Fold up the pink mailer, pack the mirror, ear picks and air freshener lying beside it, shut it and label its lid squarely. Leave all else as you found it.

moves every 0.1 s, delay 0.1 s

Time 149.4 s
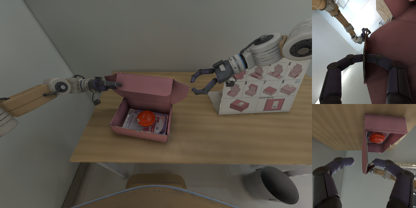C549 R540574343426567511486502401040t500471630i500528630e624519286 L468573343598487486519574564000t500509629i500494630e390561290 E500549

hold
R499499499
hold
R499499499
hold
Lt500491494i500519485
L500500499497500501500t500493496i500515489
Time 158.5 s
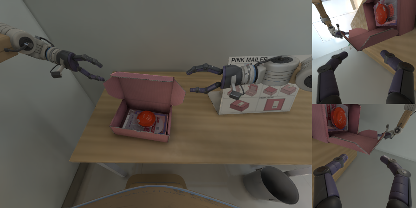C549 R537564337408533522464407491076t500454646i500546647e636532274 L444564353593535489468592524076t500547646i500454647e393527295 E500549

R500499498500500500500
hold
hold
hold
hold
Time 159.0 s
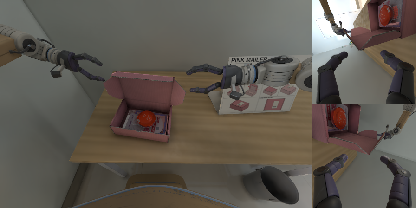C549 R537564337408533522464407491076t500454646i500546647e636532274 L444564353594533489470593521076t500547646i500454647e395529296 E500549

L499499499
R500498499
hold
L500498498
hold
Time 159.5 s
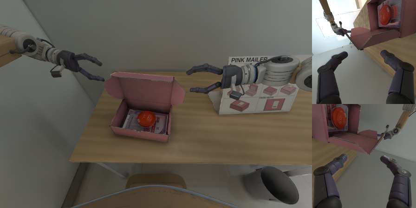C549 R537564337408533522464407491076t500454646i500546647e636532274 L444564354594533489470593521076t500547646i500454647e395529297 E500549

R496499498499500500500 L503499496498500501500
R485501496493499499500e490494514 L511501488494499503500
R475502495488498498500e482489523 L519502481491498506500
R471502496486499496500 L523502481488498508500
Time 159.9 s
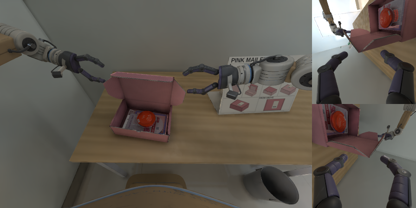C549 R531565336408537517463407500076t500454646i500546647e632529279 L448565350592537487465593513076t500547646i500454647e393528295 E500549

R472502496486500496500 L524502484488499508500
R474502497491500496500 L525502487492500508500
R477502498497500496500 L523502489497500506500
R480503496501500495500 L520503489502500504500
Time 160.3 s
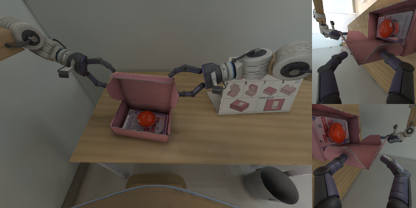C549 R521567335411544511457410512076t500453646i500546647e626527286 L457567345588544484455589501076t500547646i500454647e393527295 E500549

R484505494505500496500 L515506488506501502500
R490509490510500497500 L507509486510501500500
R495511486514500498500 L501511485513500498500
R497511483515500498500 L498511483515500497500t500499500
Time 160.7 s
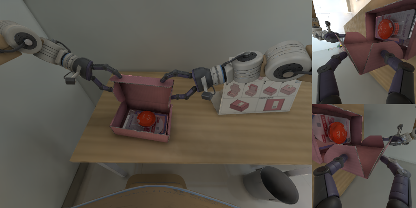C549 R516571331414548517452412500076t500454646i500546647e623526289 L462571340587548490453587514077t500547646i500453647e385534289 E500549

R497511483515500498500 L498511483515500497500
R497512484515500498500t500499501 L498511483515500497500t500498500i500503500
R498512484515500498500e502508499 L499512483515500497500t500495500i500510500e481511476
R498513484515500498500i500499500e501510500 L499513484516500497500t500495500
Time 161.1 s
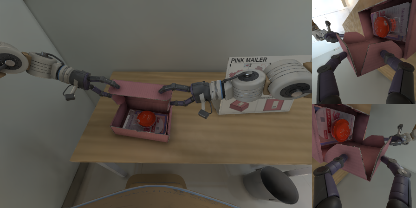C549 R515576326415546527449416483077t500453646i500547647e625528288 L461576334589547499456584531075t500545646i500453647e377539281 E500549

R497514484516500498500 L498515484516500496500t500495500i500510500
R497515485516500498500t500504500i500493500 L498515484515500496500t500495500i500509499
R497516485516500498500t500501499i500499500 L498517485516501497500i500507499
R498516486516500498500i500501500 L498518486516501497500t500499499i500504499
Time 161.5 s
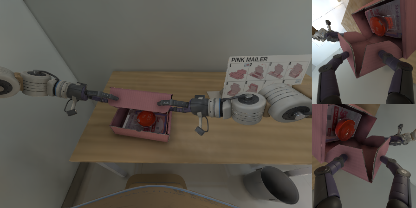C549 R514582319417540539446425462073t500454646i500544647e626537288 L460582327591541511460575553065t500540646i500459647e369544268 E500549

R499514489514500498500 L499515488514500498500i500502500
R499508494508500499500 L499509492508500499500t500501500i500501500
Lt500501500i500501500
R500499499 Li500501500
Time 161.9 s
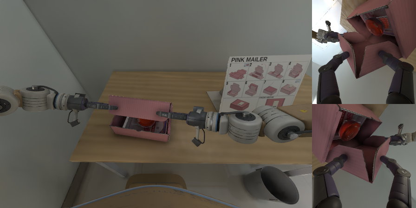C549 R513586316418537544444432453076t500454646i500546647e626545288 L459586324591537516461568563067t500541645i500458647e367546263 E500549

R500499499 Lt500501500i500501500
R502498498t500497501i500502500 L501499499500499500500i500501500
R510494492497498502500 L500499497501497503500i500501500
R521490489495497505500 L498498496502496505500i500501500
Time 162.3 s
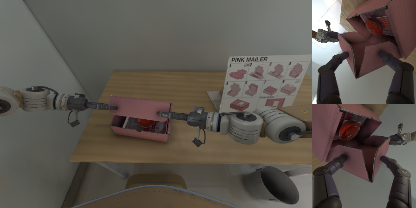C549 R514586315418537543445431453078t500452646i500546647e627545287 L459587324591538518460568562068t500542645i500457646e367546263 E500549

R536487493496495507500 L499498496
R544490504498494508500e530490452 Li500501500
R535505524496494507500t500501500
R520520541494495505500 Lt500499500
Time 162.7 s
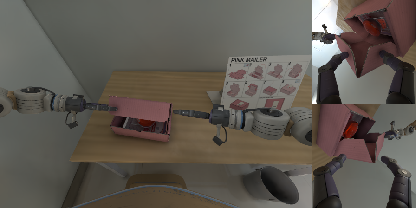C549 R529583316411530535455424453080t500451646i500547647e639542271 L458587323589541521456565562071t500544645i500456646e365546261 E500549

R512527550493495504500
R509528549493495503500
R509528547493496503500
R502526544494496504500
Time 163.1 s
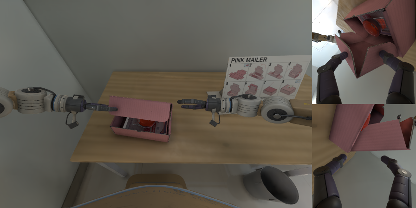C549 R534597339407528523465415460080t500451646i500547647e631548282 L458587323589541521456565562072t500543645i500455646e366545261 E500549

R481518533496495505500
R461510521497495506500
R450504511498496506500e460518527
R449500504500496504500
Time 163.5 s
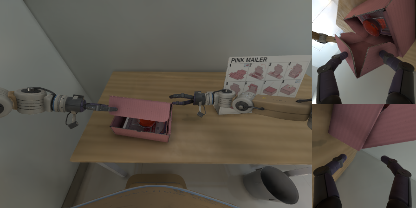C549 R520602349403521513476411462080t500451646i500547647e614557295 L458587323589541521456565562072t500543645i500455646e366545260 E500549

R453498500501496501500
R460498497502495498500
R475499492506493495500
R486500489509493494500
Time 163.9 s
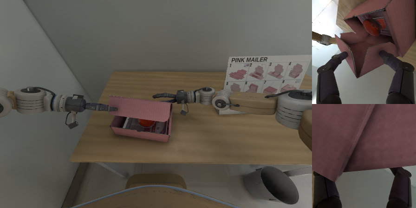C549 R504602349402521506478412458080t500451646i500547647e604559300 L459587323589541521456565562072t500543645i500455646e366545260 E500549

R495500493506496496500
R500499497 L501499499506499501500
R501498498 L500502499522494502500
R500498498501499499500 L498504497533490503500
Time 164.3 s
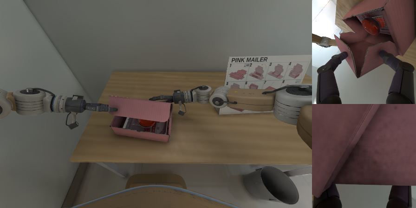C549 R502603346403525503476416451080t500451646i500548647e601556302 L459587323588540525454560566072t500543645i500455646e365545259 E500549

R500499497503499499500 L496506495531487504500t500504501i500499500
R500500497503498499500i500501500 L496509496523487504500
R501500498503498498500 L498512498517491501500
R501500498504498497500 L500513500513497499500t500501500
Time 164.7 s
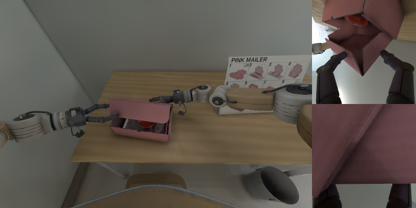C549 R502603346404527502476419447079t500451646i500547647e601555303 L457591323579527555440526575078t500546646i500452646e363549250 E500549

R500500497505497497500 L501513501511499499500
R500500496506496497500i500501500 L501513501509499498500i500503501
R500500496506496496500 L500513500507499499500i500504501
R501500496506496496500 L501512500507500499500
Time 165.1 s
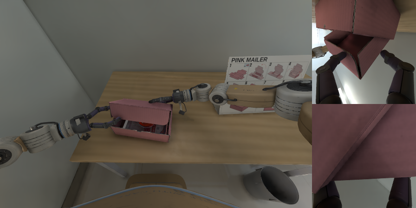C549 R501603345405532499475424440080t500451646i500547646e600552304 L457597323580518558439517578079t500547646i500451647e364554252 E500549

R500500496506496496500 L501510499506500499500i500506500
R500501496506496495500i500502500 L501509497504499500500
R500501496507496495500 L501507496i500506500
R500501496507496495500 L500506496i500506500
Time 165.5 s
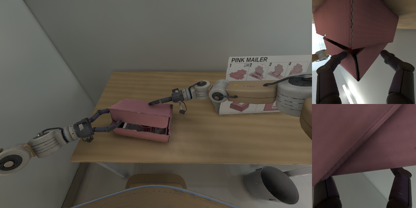C549 R501604345408538497474432432081t500451646i500549646e599548305 L457601322580513559440513579077t500546646i500453646e366558253 E500549

R500501496507496494500 L500505497
R500502495506497494500 L500504497499500500500
Ri500498501
L502499499
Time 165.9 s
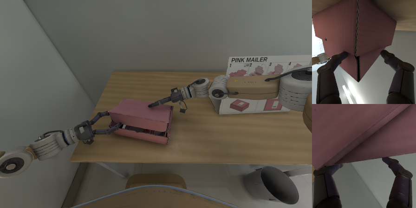C549 R501604344410544497472438426083t500452646i500551646e598544306 L456604321580514559440514579075t500547646i500455646e366558253 E500549

Ri500497501
hold
R500502496502500499500i500496501 Lt500504500i500498501
R501502492504501497500 Li500497501
R502503488506501495500i500496501 Li500496501
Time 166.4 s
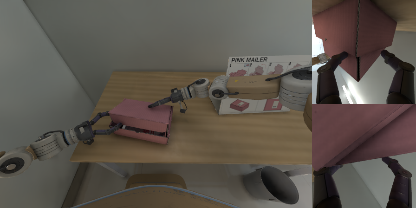C549 R501605343411545499471440426080t500452646i500548647e598543305 L456604321580514559440514579080t500549646i500452647e366559252 E500549

R501503490507499493500i500497500 L501498499i500498500
R501504494507498493500 L499498498
R500504495507498494500 L494496494i500501500
R501505495507498494500 L487494491
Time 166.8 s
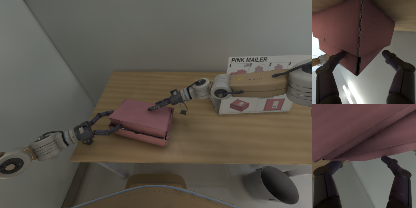C549 R501605341415552502467450420080t500451646i500548647e599539306 L455603320580514559440514579087t500550646i500447647e365557251 E500549

R501505495507498495500i500497500 L479492493i500504500
R500503496508498495500 L472490497
R501503497508499495500 L468489501i500501500
R501503497508499496500 L466488503
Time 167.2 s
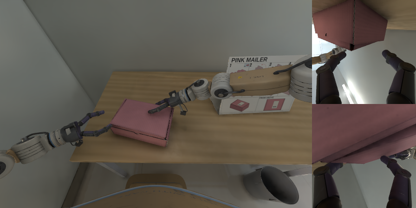C549 R501607340418557506466460415078t500451646i500546647e598536306 L443600319580514559439514578083t500550646i500450647e363550244 E500549

R501503497507499497500i500499500 L465488504
R501503497506499497500 L469489503
R501503497505499497500i500500501e500503500 L484493501
R501503497505499498500i500501501
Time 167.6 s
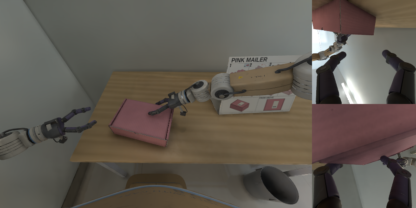C549 R501607340420559510466469411078t500451646i500546646e598535306 L431596320580514559440514578084t500550646i500450647e362544240 E500549

R501504497504500498500e501507500
Re501507500
R501505496502500498500i500501501
Ri500502501
